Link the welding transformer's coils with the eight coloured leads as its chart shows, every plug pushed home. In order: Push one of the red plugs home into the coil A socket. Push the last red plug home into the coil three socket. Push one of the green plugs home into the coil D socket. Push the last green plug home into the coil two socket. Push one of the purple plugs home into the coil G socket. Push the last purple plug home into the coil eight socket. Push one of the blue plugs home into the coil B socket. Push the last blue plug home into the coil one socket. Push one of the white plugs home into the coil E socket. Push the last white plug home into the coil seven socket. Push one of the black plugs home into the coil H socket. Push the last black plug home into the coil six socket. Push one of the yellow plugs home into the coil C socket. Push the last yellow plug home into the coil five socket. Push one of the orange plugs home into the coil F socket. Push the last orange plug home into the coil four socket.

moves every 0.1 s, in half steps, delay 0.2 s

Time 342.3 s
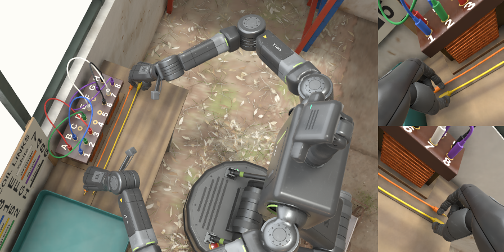C570 R490870419500600500405500533007t515531624i516562625m506543574r490540566l479539559e584814446 L459870331500600500595500467007t515468624i515438625m507456574r490460566l478461560e512810250

R499524501 L500522500
R504520498t500503500i500498500 L507518498t500497500i500503500
R524512492t500503499i500497499 L524512492t500497499i500503499
R546502485t501508498i501493498m500500498r500501498l500500498 L544504483t501493498i501507498m500500498r500500498l501500498
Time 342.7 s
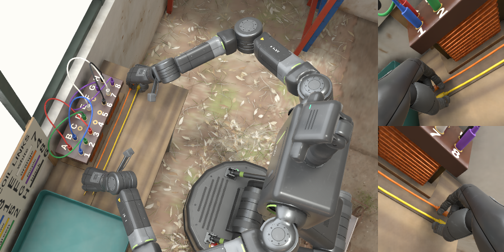C570 R488876420500600500406500533006t515531624i516562625m506543574r490540566l479539559e583816445 L457875331501600500595500467007t515468624i515438625m507456574r490460566l478461560e513812252

R561498480t500501500i500501500m500501500r499500500l501500500 L558498477t500499500i500501500m499500500r500500501l501500500
R567496479t500503500i500498500m500501500 L564496474t500497499i500503499m500500499r500500499l500500499e515496460
R568498478t500505499i500495499m500500497r500500497l500501498 L567498474t500495499i501505499m500500497r500500497l500500498e515496462
R567498479i501493498r500500497l501500497 L565498475r500500497l501500497e516498464
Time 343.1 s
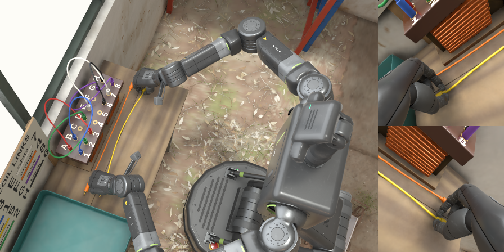C570 R497877417500600500406500533000t515536624i516559625m507544573r490540565l479539559e590817449 L466877328500600500595500467000t515464624i516442625m506456573r490460565l479461559e515813245

R558500480t500498501i500503501m500500502r500500501l500500501 L560500478t500497499i500503499m500500497r500500497l501499497e515502468
R549498482t500499501i500502501m500500502r500500502l500500502 L549498482t500499500i500501500m500500498r500500498l501500498e511500475
R531490490t500499500i500501500m500500501r500500501l500500501 L529492488t500502500i500498500m500500499r500500499l501500500
R514480496m500500498r500500499l500500499 L512480495t499506501i499494501m500500502r500500502l500500502
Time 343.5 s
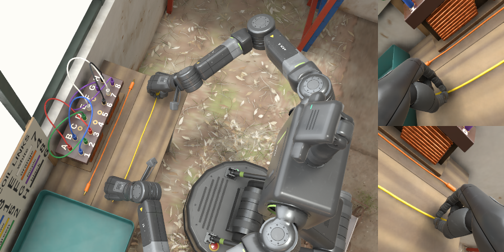C570 R509877413499600500406499533000t515538624i516557624m507543573r490540564l479539558e597817452 L478876324500600500595500467000t516460622i517447623m506456570r490460562l479460556e518813238

R503464500t500498500i500501500m500500499 L501464499t500508502i499492502r500500504l500500502
R500452500t500495501i499504501m500500501r500500501l500500501 L500452500t500507502r500499503
R500450500t500495501i499505501e495474506 L500450500t500504501m500500502r500500502l500500502
R501458499t500496501i499504501m500500502 L503458500m500500502r500500502
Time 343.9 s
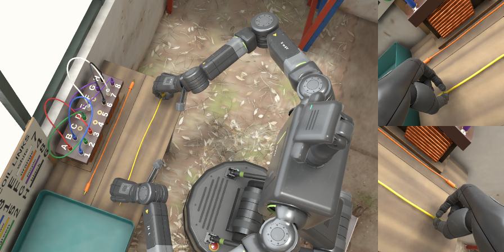C570 R512872412500600500406500534000t515537623i517557624m507544572r490540564l478539558e598815453 L480872323500600500595500467003t515466624i516440625m507456571r490460564l479461557e518810237

R501474499t500497500r500500501 L503474500l500500502
Lm500500502
Ri500501500
hold
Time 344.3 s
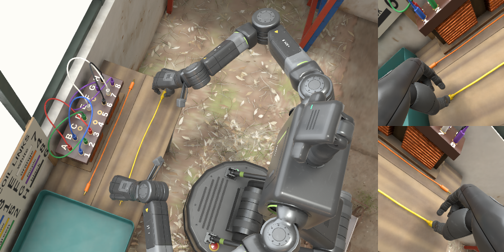C570 R512866412500600500406500533005t515532624i516561625m507544574r490540566l478539559e597812454 L481865323500600500595500467006t515468624i516438626m507456573r490460566l479461559e518808237

hold
L497490495501504511500t500505500i499494500
L494480489503506521500t500511500i499489500
L491472484505508531500t500515500i499484500
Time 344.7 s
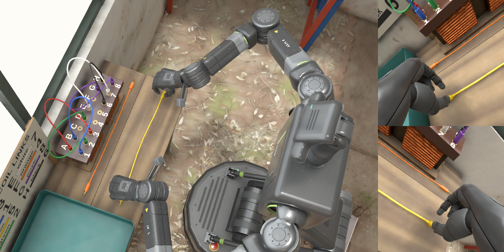C570 R512866412500600500406500533006t515532624i516562625m507544574r490540566l478539559e597812454 L480865323498600500594502467008t515470624i516437626m507456575r490460566l479461560e518808236

R500496494 L488468481506510538500t500517500i500483500
R491492471497500500500t500504499i500496499m500500499r500500499 L485466478506512541500t500518500i500483500
R480486442493500502500t500501500i500499500m499500500r500501500 L486466477506512541500t500518500i500483500
R470482414489498503500t500503499i500497499 L485466478506512541500t500518500i500485500
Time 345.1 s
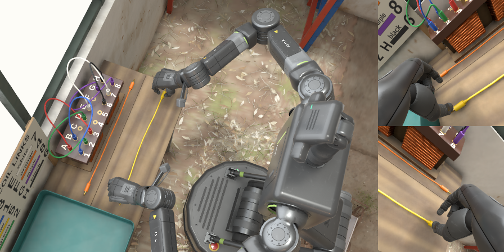C570 R511865410500600499406500534005t515532624i516561625m507544574r490540566l478539559e596812453 L477859319475597504589525461038t515489625i515417626m507456575r490460566l479461560e522808229

R465478401488500505500t500506498i501494498m500500497r500500497l501500498 L485468478506512541500t500517499i500483498e526498465
R463476392486500506500t500499501i500502501m500500501r500499500l501500501e428516454 L485468478506512541500t500511498e528498466
R461478390486500506500m500500501r500500501e428514449 L485468478506512541500e529500467
R461482390485500505500r500500502e430514443 L485468478506510541500e530502470
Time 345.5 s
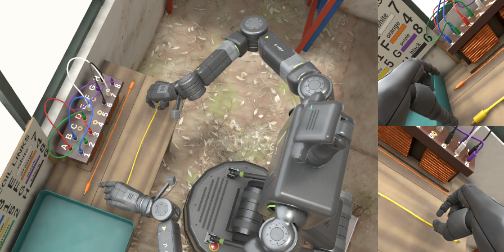C570 R504862392497600491406500533000t515537623i516557624m506544572r490540564l479539558e584816446 L472853315450586511575549456070t515510624i515396624m507456575r490460566l479461560e528808222

R463486389485500505500e434520438 L486472480506510538500
R463490392485500505500e438520434 L489476485505508531500
R463494392486500506500e444520431 L492482491504506522500
R463498392486500506500e448520426 L496488496
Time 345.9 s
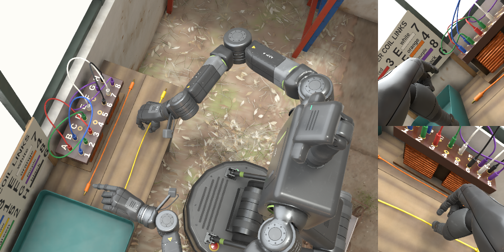C570 R496859369494598481406501533005t515533625i516561626m506544574r490540566l479539560e571820434 L468847311432571518558567453072t515512623i515394624m507456575r490460566l479461560e533808217

R463502392486500506500e452520422
R463504392485500505500e457520419
R463506392485500505500e461518417
R466514400486500506500e469518421
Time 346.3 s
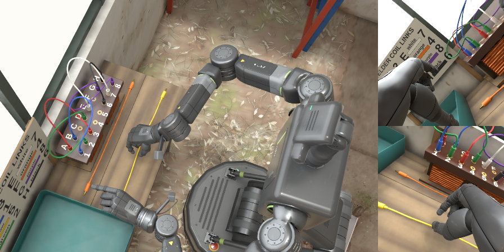C570 R488859347491596472406501533005t515533625i516561626m506544574r490540566l479539560e561823418 L467846311428567520554571454072t515512623i515394624m507456575r490460566l479461560e534808216

R471524412489500506500
R479536436
R488542462
R496532486
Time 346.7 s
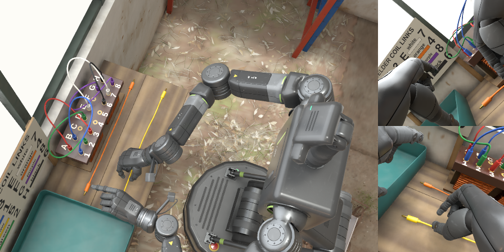C570 R482864329489593465406501533005t515533625i516561626m506544574r490540566l479539560e556827404 L467846311429567520554571454072t515512623i515394624m507456575r490460566l479461560e534808216

R501512496
hold
hold
hold
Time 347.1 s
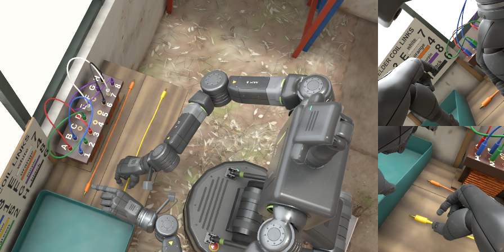C570 R481868327488593465406500533005t515533625i516561626m506544574r490540566l479539560e556829401 L467845311429567520554571454072t515512623i515394624m507456575r490460566l479461560e534808216

hold
R498510487499492501500 L510506522499496501500
R493522475499484501500 L518520543500494503500
R493528475500484500500 L519542544500494500500
R495524485500490500500 L512560529500494500500
